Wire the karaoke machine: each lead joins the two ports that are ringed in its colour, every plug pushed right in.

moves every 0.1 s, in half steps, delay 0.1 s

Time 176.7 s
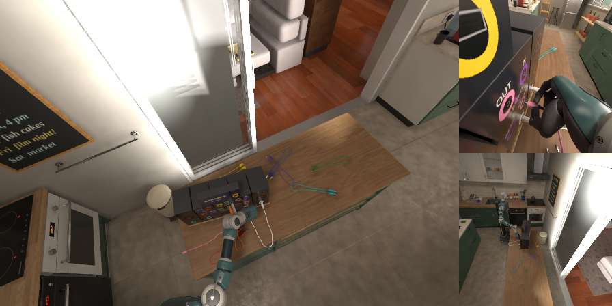C558 R486813348489588547598501521001t516535606i519555609m507546562r490543555l478542550e449764238

R496494502505500502500t505525483i505477481
R496494502508500503500
R495494503508500503500
R494494505
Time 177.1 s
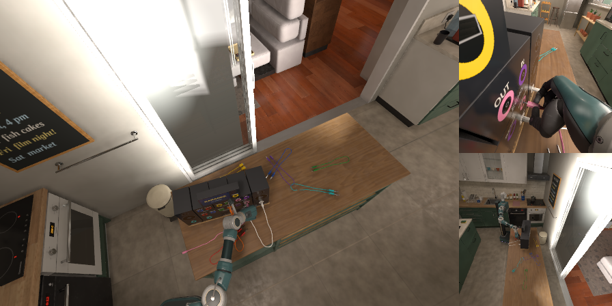C558 R486813348488586549598502521000t515535606i519556609m507545563r490543556l478542551e449764237

R493494508
R492494511502502499500i506476480
R492496511502504499500
R492496511502504499500
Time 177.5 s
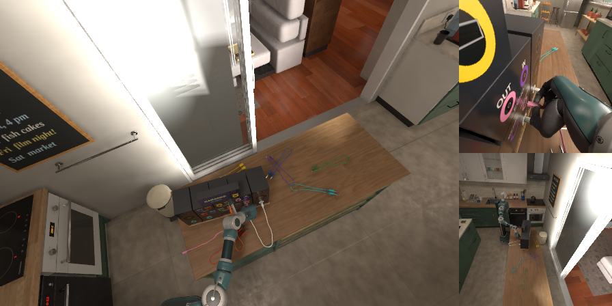C558 R485813350488585551598502521000t514536606i518556609m507545563r490543556l478542551e449764237

R491496513
R490496516500502500500
R491496518500504500500
hold
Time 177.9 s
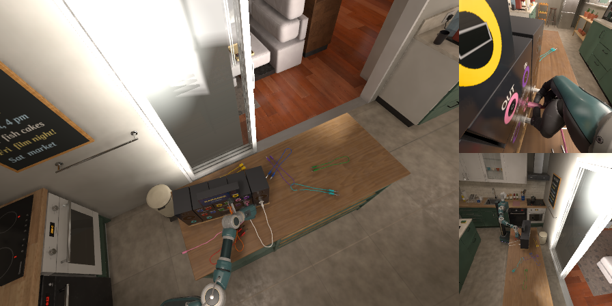C558 R485812350489585551598501518000t513536606i518556610m507545563r490543556l478542551e448764239

R492498515
hold
hold
hold
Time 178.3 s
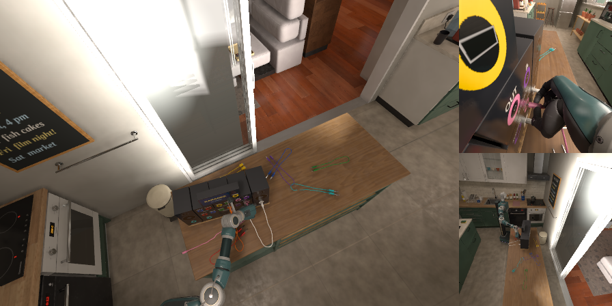C558 R485812350490585551599501517000t512536605i518556610m507545563r490543556l478542551e447764240

R489498514
R487498513
R484498513
R483498511
R481496512
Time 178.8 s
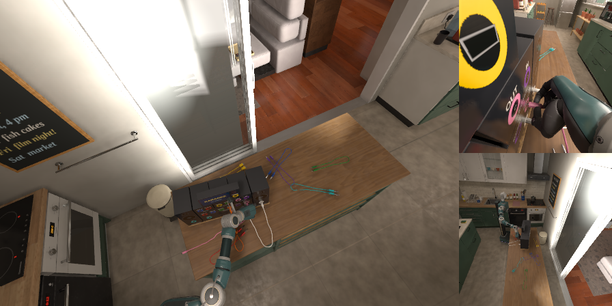C558 R485812351490585551599501516000t512536605i518556610m507545563r490543556l478542551e448764240

R484496513
R488496511
R488494511
R488496513
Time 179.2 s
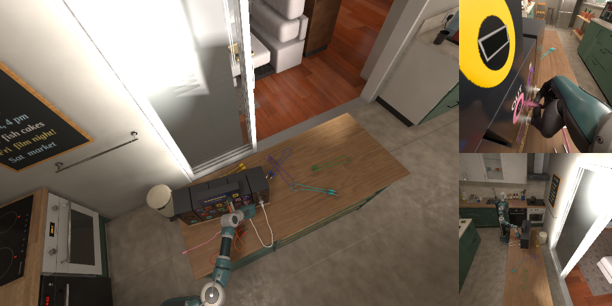C558 R484812351490585551599501516000t513536605i518556610m507545563r490543556l478542551e447764240

R488498513503498501500
hold
R488500513
hold
R487500513
hold
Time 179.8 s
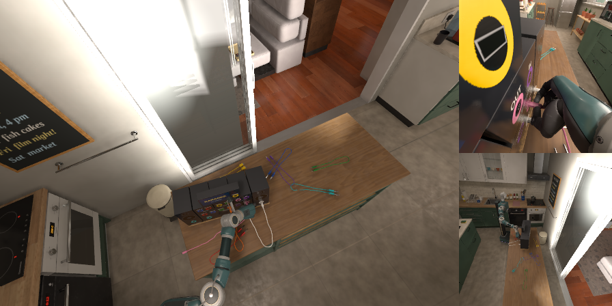C558 R484812351490585552599501516000t513536605i518556610m507545563r490543556l478542551e447764241

R487498513
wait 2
R492500502t505516491i504482488
R488498504t501504498i501495497
Rt500499500i500501500
Rt500498500i500501500
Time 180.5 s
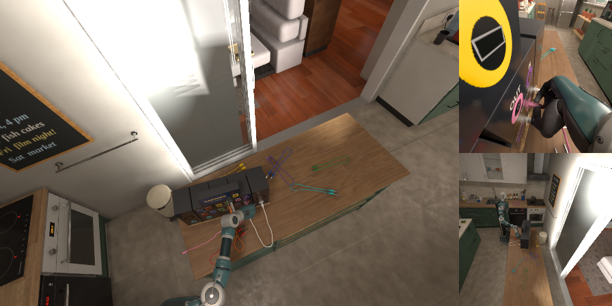C558 R484812351490585552599501517000t513536605i518556610m507545563r490543556l478542551e448764240

R489496501t500497500i500501500
R493490495t500497500i500501499
R499476480t501493500i499507498m500499503r500499502l500499501
R505466466t502492501i499509497m500500506r500497504l501498505
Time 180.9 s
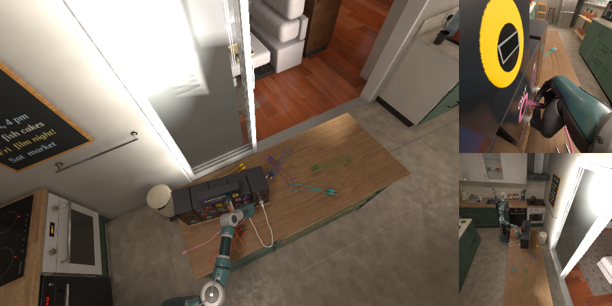C558 R483812352490585552598502517004t513534605i518560610m507545563r490543556l478542551e448764240

R512458449t503495501m500499507r500499503l500499503
R515460441t503499501i500502499m500500506r500497504l501498504
R512468449i500499500m500500505r500498504l501498503
R506480463i500498500l501499504
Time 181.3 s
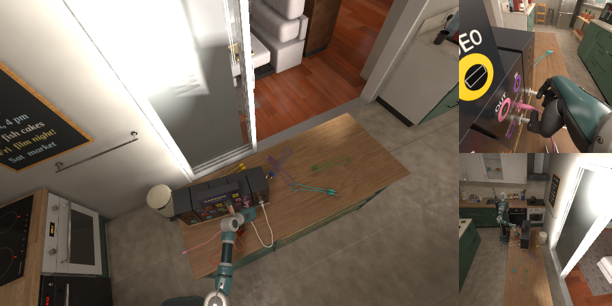C558 R486804344490585552599501517014t516527606i517569607m507543571r490541561l478540555e453761231

R500490482t501500500r500500502l500500502
Rr500500502l500500502
hold
Rr500501501
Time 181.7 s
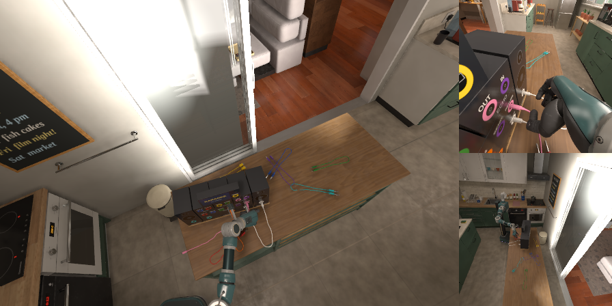C558 R487802339490585552598501517013t517527606i517567607m507544574r490539564l479539559e455760226

R498496496t500496500i500503500r500501501
R497486495t499491501i499508500
R497470495t498486504i498513504
R496446493t497485511i498516512
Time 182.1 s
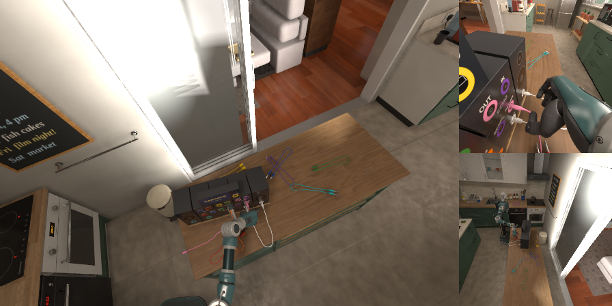C558 R487800339490585552598501517022t517521607i517572608m507544574r490540566l479539560e455760226

R496426491t499486515i499513516
R495416489t501491513
R496418488i500504505
R496436491
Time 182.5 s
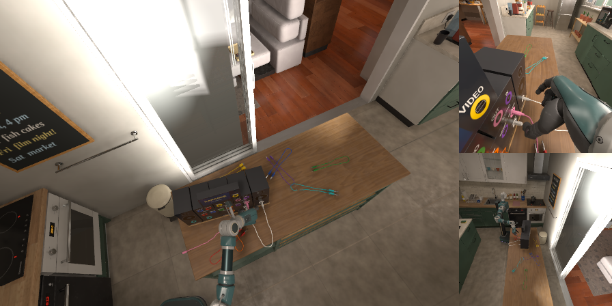C558 R487786337490585552598501517047t516504623i515589624m507544574r490540566l479539560e456757225

R496458493t501499501
R496478496t500499500
Rt498499499
hold
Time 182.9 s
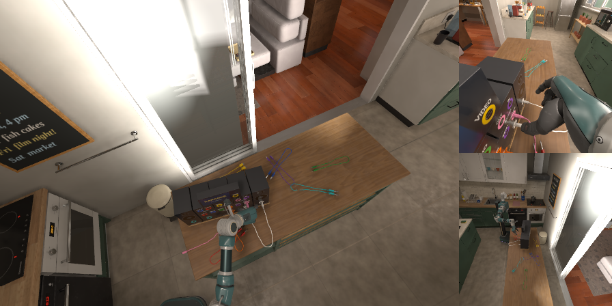C558 R486778337490585552598501517048t516504625i515591625m507544574r490540566l479539560e456756225

hold
B500499500
B499496500
B499492501
B498487503
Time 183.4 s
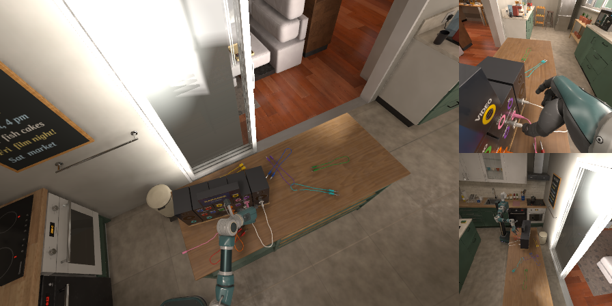C558 R486778337490585552598501517049t515503624i515591625m507544574r490540566l479539560e456756225

B498482504
B498477505
B498473506
R499498498 B497470507
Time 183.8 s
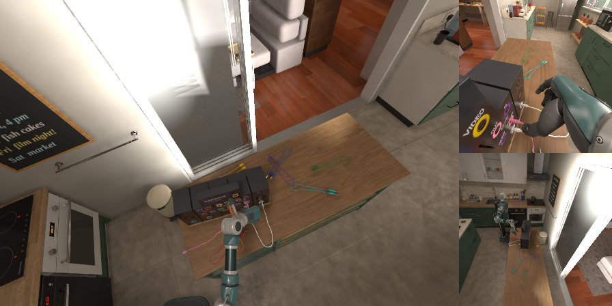C558 R492778338489585552598501518049t515503624i515591625m507544574r490540566l479539560e462756226

B496467507
B496464507
B496460508
B495457509
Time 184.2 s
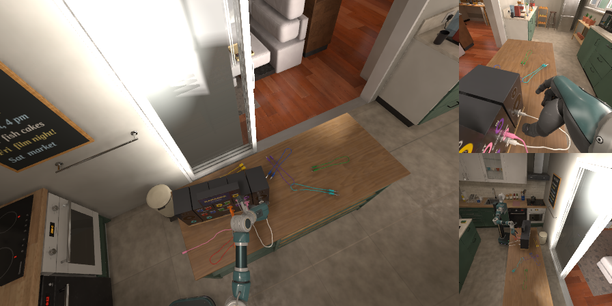C558 R502778341488585552598501520049t515503624i515591625m507544574r490540566l479539560e475756229

B495455510
B495454510
B495452511
B495451511
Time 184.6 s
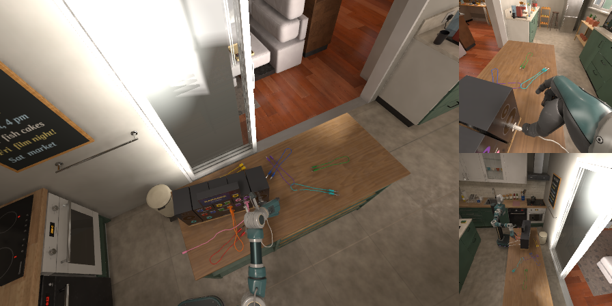C558 R516778345487585551597501523049t515503624i515591625m507544574r490540566l479539560e491756232

B495450511
B495450510
B495450511
B495451511
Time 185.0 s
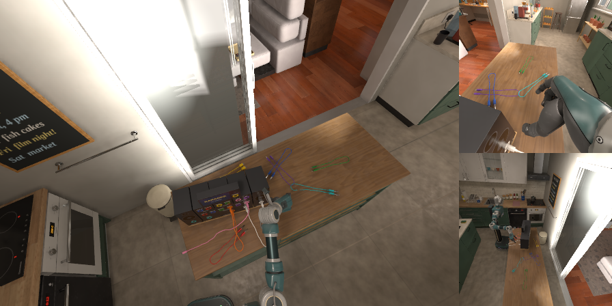C558 R531778350485585551597501526049t515503624i515591625m507544574r490540566l479539560e510756237

B495453511
B495454510
B495456509
B495458509
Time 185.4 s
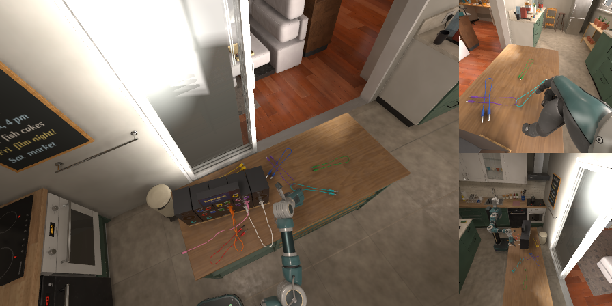C558 R545778356484585550596501529049t515503624i515591625m507544574r490540566l479539560e528756242

B496460508
B496463508
B497467507
B497471507
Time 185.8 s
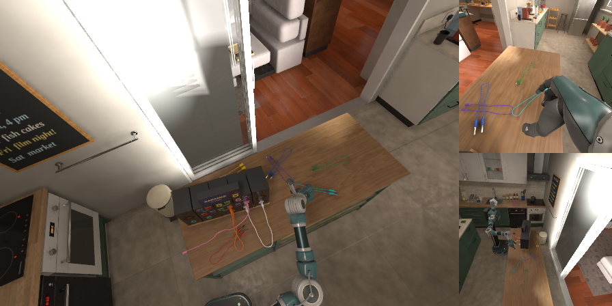C558 R558778361483585550595501531049t515503624i515591625m507544574r490540566l479539560e543756246

B497475506
B497478505
B498483503
B499487502
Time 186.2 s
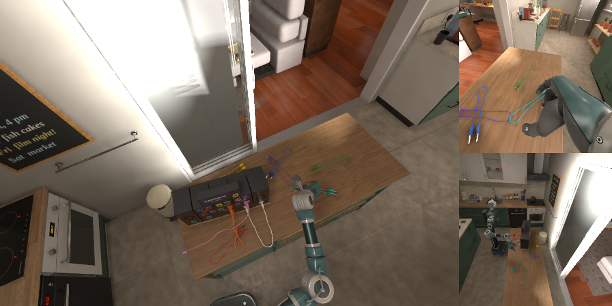C558 R565778364482585550594501533049t515503624i515591625m507544574r490540566l479539560e553756249

B499492501
hold
B501497501
B503493503
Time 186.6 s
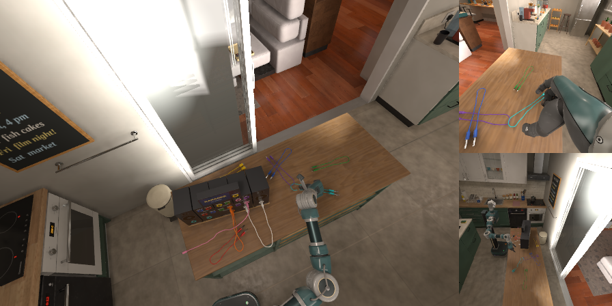C558 R569778365481585550594501533049t515503624i515591625m507544574r490540566l479539560e556756250

B505487504
B506481506
R502502499500502500500 B508475507
B510470508
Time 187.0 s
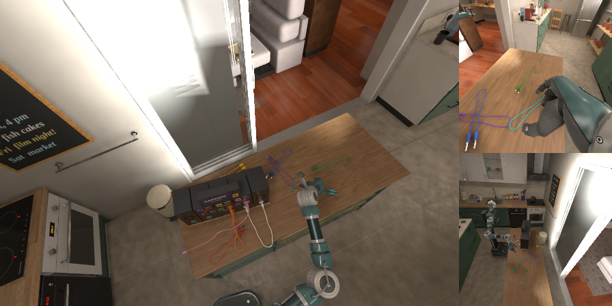C558 R570778369481585549594501534049t515503624i515591625m507544574r490540566l479539560e559756254

B512466509
B513462511
B514459512
B515456513
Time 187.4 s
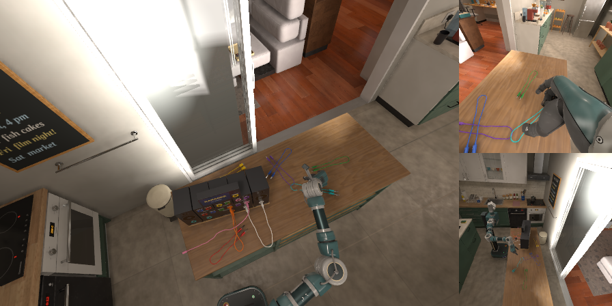C558 R577779380480585549593501536049t515503624i515591625m507544574r490540566l479539560e569756265

B516455513
B517453514
B517453514
B517452514
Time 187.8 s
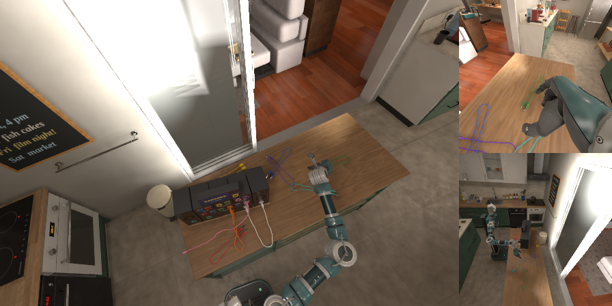C558 R586779396478585548592501539049t515503624i515591625m507544574r490540566l479539560e582756281

B516453513
B516454513
B515457512
B514460512
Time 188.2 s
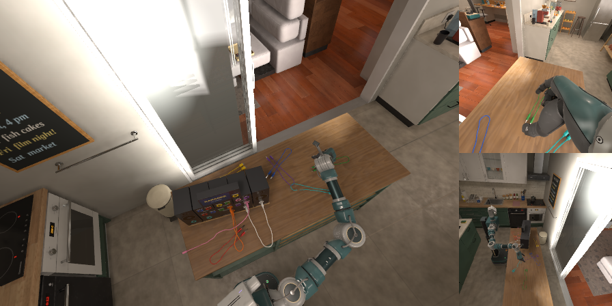C558 R595779413476585547590501543049t515503624i515591625m507544574r490540566l479539560e595756297

B513463511
R497496495 B512467510
B510471508
B508477506
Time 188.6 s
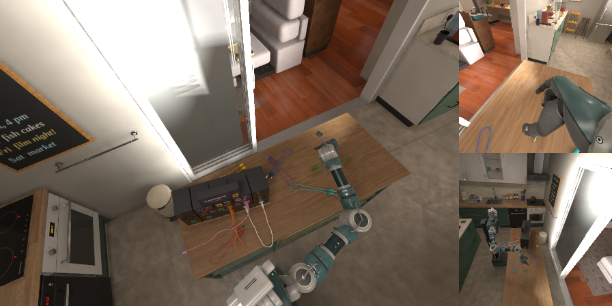C558 R601778427475585547589501546049t515503624i515591625m507544574r490540566l479539560e605756311

B506482505
B504488504
B502493502
hold
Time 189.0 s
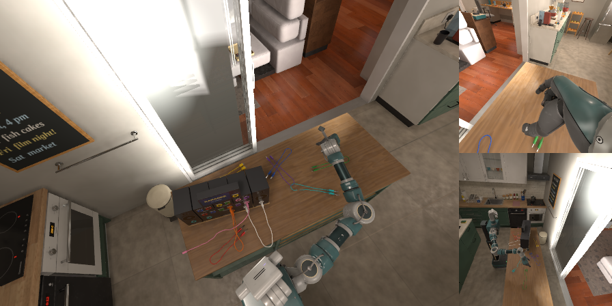C558 R604778434474585546588501547049t515503624i515591625m507544574r490540566l479539560e610756318

hold
hold
hold
hold
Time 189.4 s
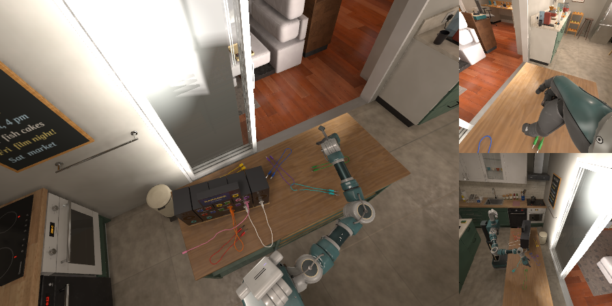C558 R604778434474585546588501547049t515503624i515591625m507544574r490540566l479539560e610756319

hold
hold
hold
R495500498
R475516508
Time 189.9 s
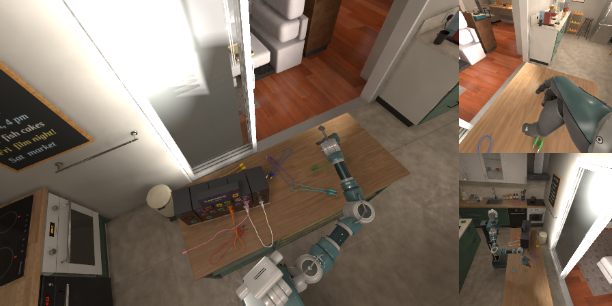C558 R604778434474585546588501547049t515503624i515591625m507544574r490540566l479539560e610756319

R437542523
R394572538499500498500
R356598543501498497500e438518558
R329620539503496496500e422526564
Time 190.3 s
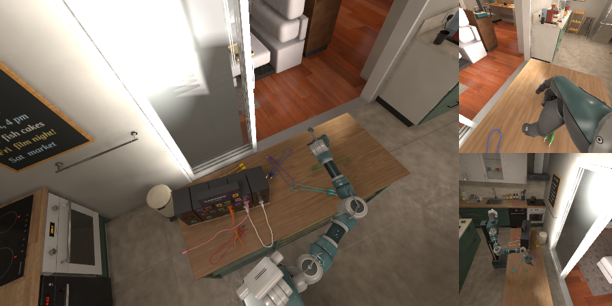C558 R589789440474585546588501547049t515503624i515591625m507544574r490540566l479539560e605758324

R317630523504494498500e413528564
R315632506504492500500e410536557
R330620491505492502500e413538546
R357602482504492504500e425538533
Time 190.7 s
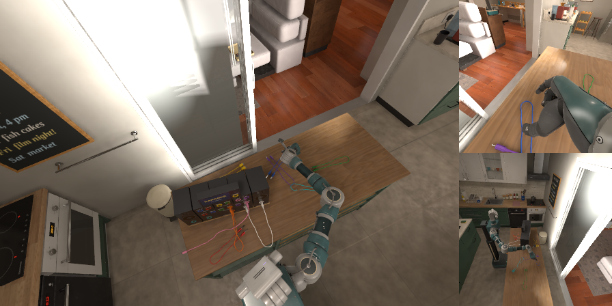C558 R552816445473584547586499551049t515503624i515591625m507544574r490540566l479539560e589763337

R397572482502492504500e444526522
R444538486e466514513
R479512490501498502500
hold
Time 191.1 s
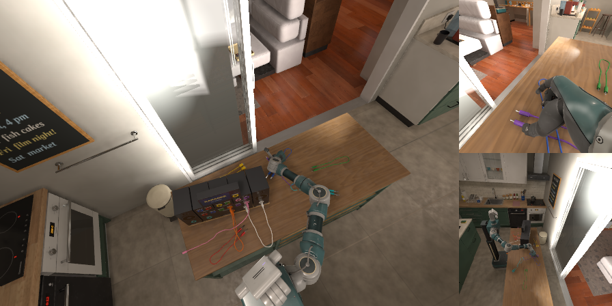C558 R534829442470583546584500555049t515503624i515591625m507544574r490540566l479539560e577768342

R501498497
hold
R497500499
R498506496
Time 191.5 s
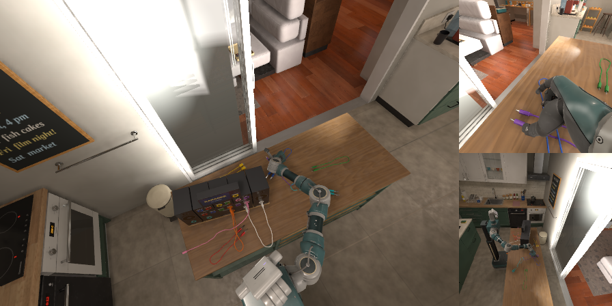C558 R534830442469583547584500555049t515503624i515591625m507544574r490540566l479539560e577769342

R498516496
R501522497
R499526498
R499524498
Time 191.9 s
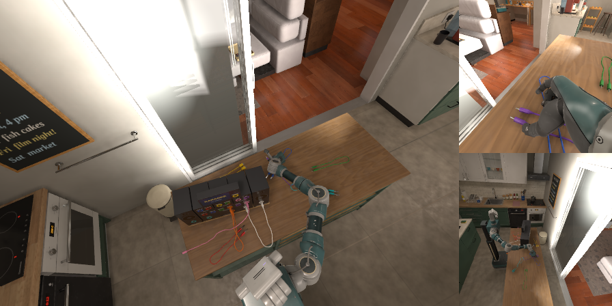C558 R534833442469583547584500555049t515503624i515591625m507544574r490540566l479539560e576770342

R499518498
hold
hold
R498498496
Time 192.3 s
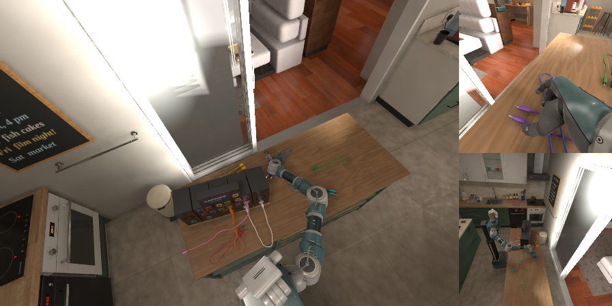C558 R534837442469583547584500555049t515503624i515591625m507544574r490540566l479539560e575772342

hold
R502500499
R513502504502498499500
R523504511501496497500
R531510513499496498500
R530516514500496500500
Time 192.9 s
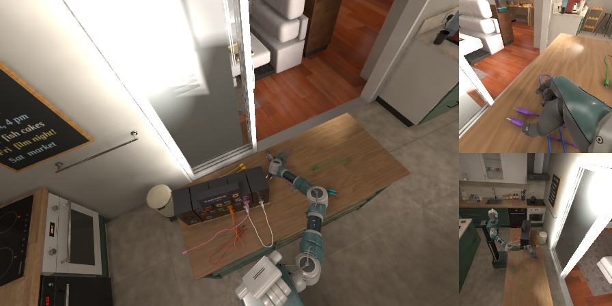C558 R536838444469583547583499556049t515503624i515591625m507544574r490540566l479539560e576772342

R520518508
R507512501
R498504496
hold
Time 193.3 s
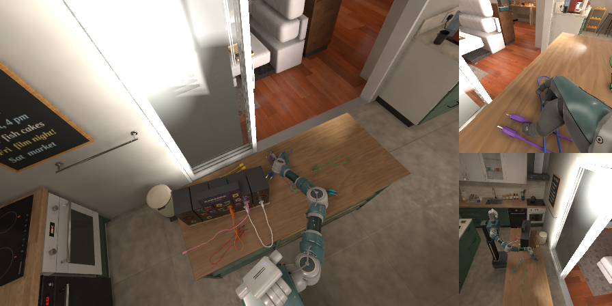C558 R540841446468583546582500558049t515503624i515591625m507544574r490540566l479539560e576774341

hold
hold
R498500496
R498502496
R498504496
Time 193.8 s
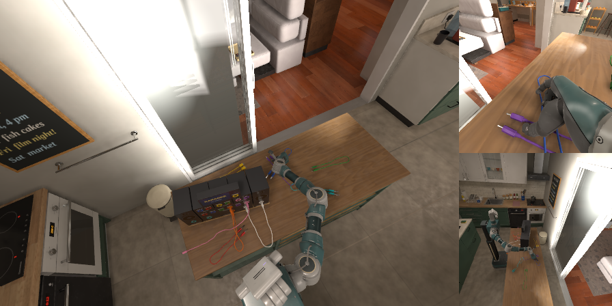C558 R540842446468583546582500557049t515503624i515591625m507544574r490540566l479539560e575774341

R501506497
R501506497
R501506497
R498504496
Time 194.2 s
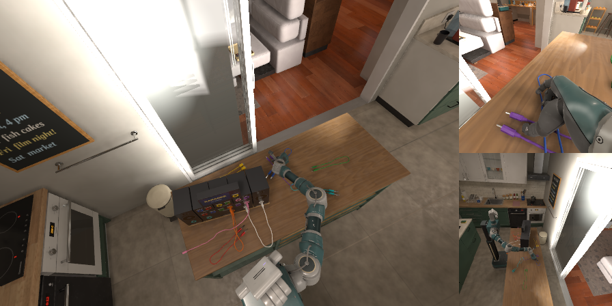C558 R540843446468583546582500557049t515503624i515591625m507544574r490540566l479539560e575775341

R498498496t500500501
hold
hold
hold
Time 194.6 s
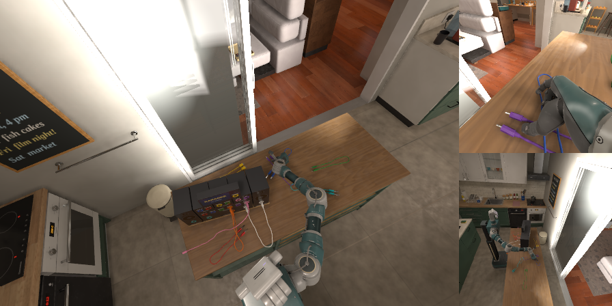C558 R540843446468583546582500557049t515503625i515591625m507544574r490540566l479539560e575775341

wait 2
R490496503
R483496506
R469496505
R462496501
R458496497
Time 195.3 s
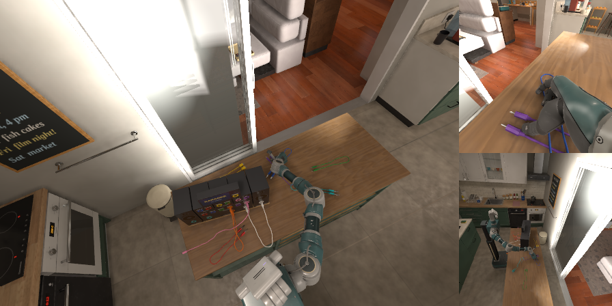C558 R537843447468583546582500557049t515503625i515591625m507544574r490540566l479539560e572775342

R462498497
R476498496
hold
hold
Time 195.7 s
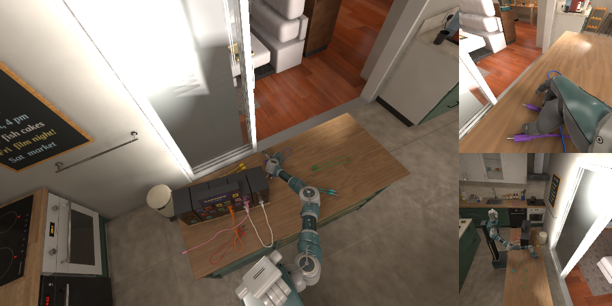C558 R530843447468583546582500557049t515503625i515591625m507544574r490540566l479539560e567776344

hold
hold
R500498496500498500500i500497496
Rt500503496i500491487
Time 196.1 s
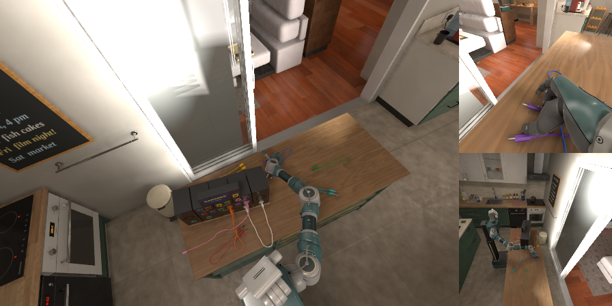C558 R530843447468583546582500557049t515503625i515591625m507544574r490540566l479539560e567776344

Rt500508489i501488483
Rt501511483i502490488
R501500497t501509486i502490495
R501502497t501510492i501490499
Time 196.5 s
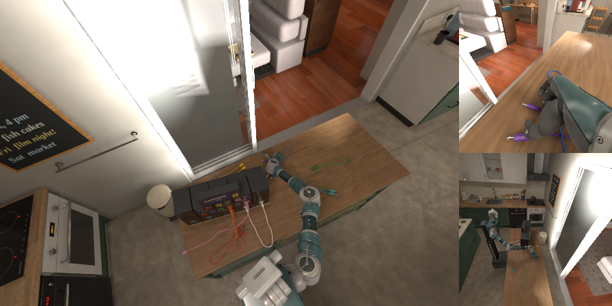C558 R530843447468583546581500558033t516512614i516577609m507544574r490540566l479539560e567776343

R499504498t501510497i501494499
R498502496t501509499
R498502496t500505498i501493497m500500499r500500499l500500499
R501502497t500496500i500498500m499500501r499500500l500501500
